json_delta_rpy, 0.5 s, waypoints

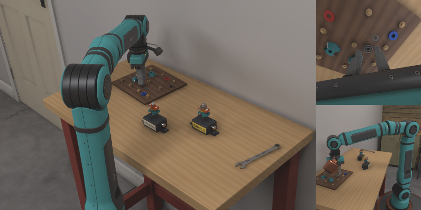R 480 391 43, 0 0 -100, -73 -68 0, 29. Camera -361 -1001 957, 46 71 -54, 81 -59 -8

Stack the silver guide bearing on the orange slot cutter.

{"arm": {"position": {"x": 0.5, "y": 0.0, "z": -19.0}, "rotation": {"roll": 0.1, "pitch": -0.1, "yaw": 0.6}}}
